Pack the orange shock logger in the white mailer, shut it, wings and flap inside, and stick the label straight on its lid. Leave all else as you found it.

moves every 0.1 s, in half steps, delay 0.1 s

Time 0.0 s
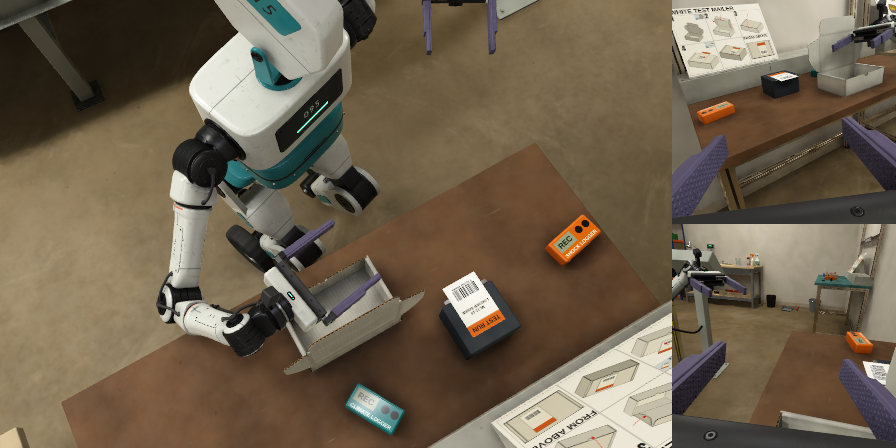C569 R491789344575516564563510423128e394830328 L550794459499520402400497500128e500830548

hold
B498500495
B493500481
B486500464
B480501449
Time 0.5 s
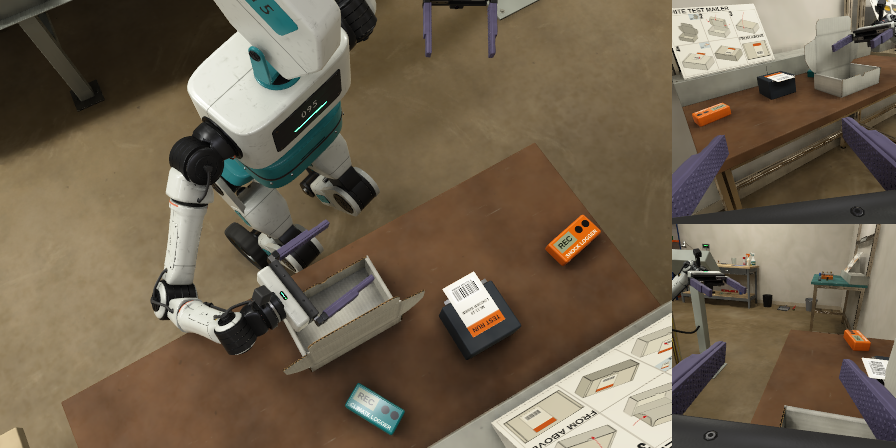C569 R483789343578516560559510420128e385830333 L549794455494520402400497506128e503830547

R497498499 L499500498 B477501440
R497500500 B476502436
B477502439
B480501448
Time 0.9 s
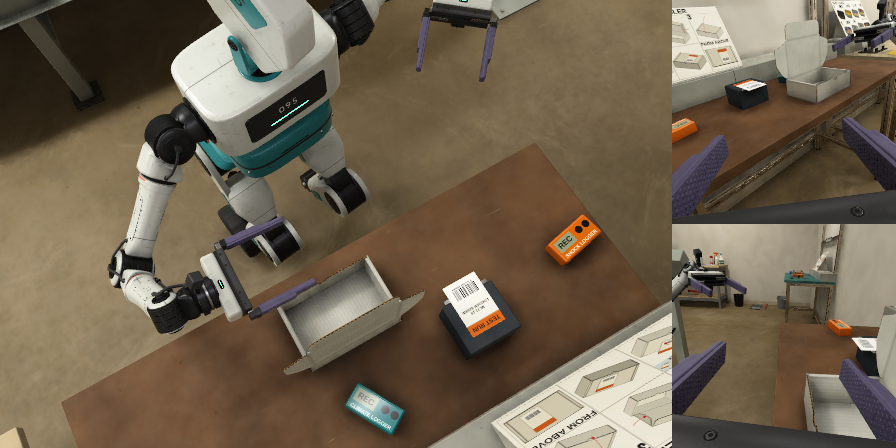C569 R456789345588516544543510410128e358830353 L541794442476520405403497524128e514830541

B486500462
B493500479
R503500500 L501500501
R504500501
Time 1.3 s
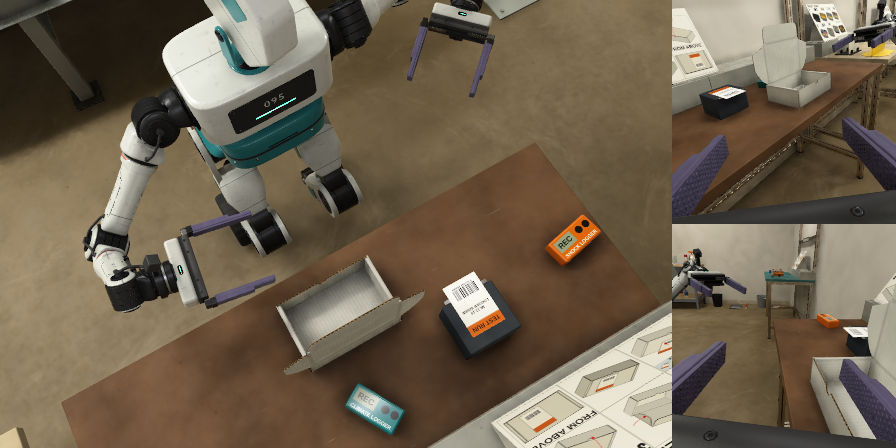C569 R445789347591516537536510407128e348830362 L538794437469520407405497531128e518830538

hold
hold
R500500500
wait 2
R496500489496502505500 L509498487488498508500
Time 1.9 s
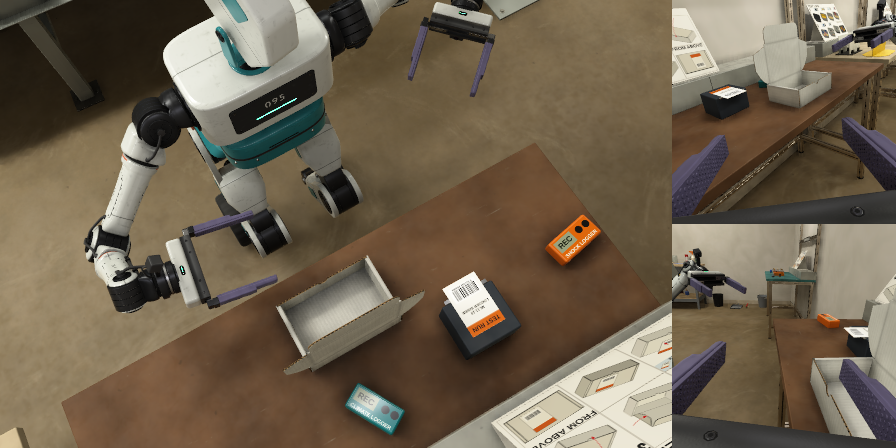C569 R446789347591516538537510408128e349830362 L538793437469520407405497531128e518830538

R493502478492504512500 L519496469474496517500
R488502463490508518500 L532494448461496527500
R481502452486512522500 L540490429453498533500
R475498446485516524500 L545486412454502534500
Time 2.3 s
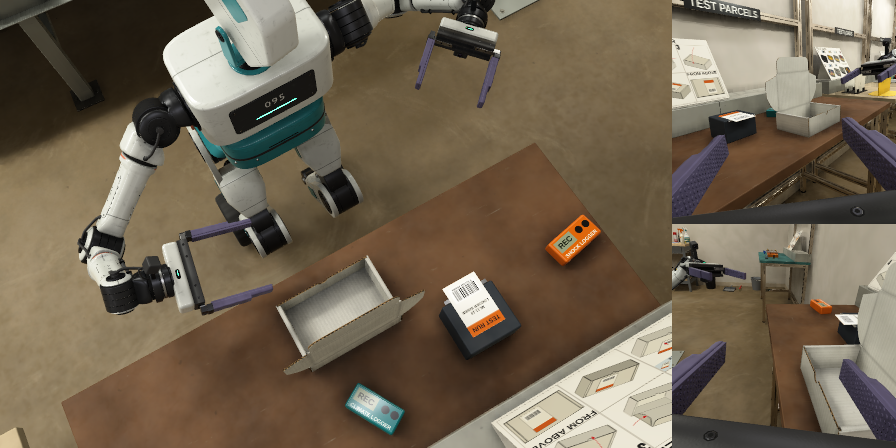C569 R443789339590530531531507405128e347822358 L544792427469489405406487532128e516841530

R472496447486520522500 L547482400460508534500
R469494447489524522500 L545478391472512529500
R469492447490526521500 L542476382483514522500
R465488449493526518500 L540478378497514519500
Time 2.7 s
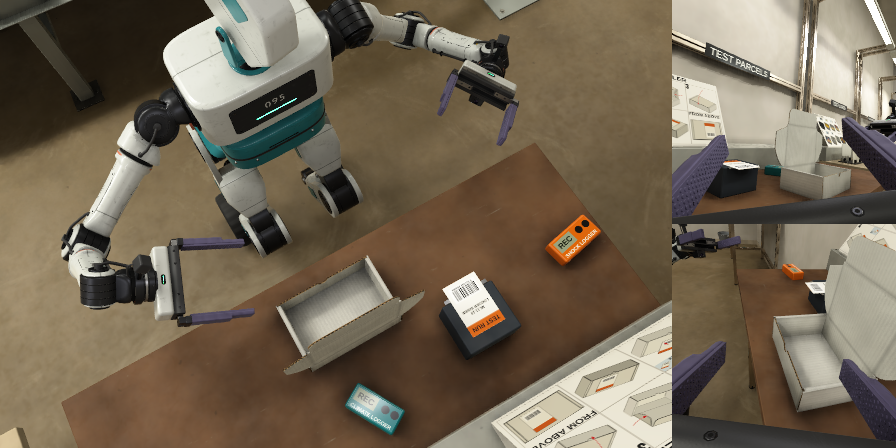C569 R437788328587547513513502401128e343812356 L554787403466461414414476545128e530847510

R465486451493526515500 L541482377507512517500
R464484456495528512500 L538484380519512514500
R463482457498528509500 L538488380529510512500
R465482459500526506500 L540496384542506510500
